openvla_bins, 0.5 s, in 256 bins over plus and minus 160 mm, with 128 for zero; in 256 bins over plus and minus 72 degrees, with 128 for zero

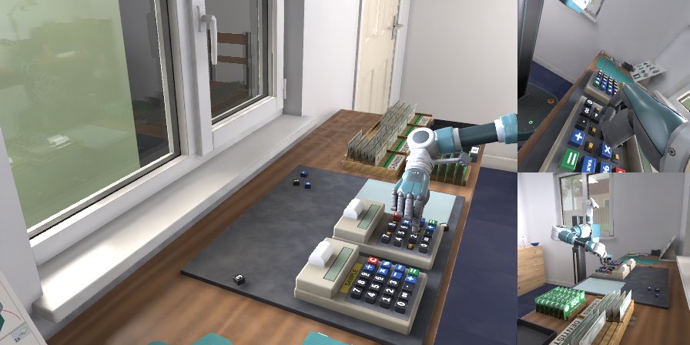R 370 131 1106, -7 99 9, -48 4 -88, 0, tips 21 44 80, 17 48 125, 6 44 74, -10 40 66, -22 38 60. Base. Camera 1413, -1 -91 -42

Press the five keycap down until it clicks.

109 124 136 128 128 128 0 128 128 128 128 128 128 128 128 128 128 128 128 128 128 128 128 128 128
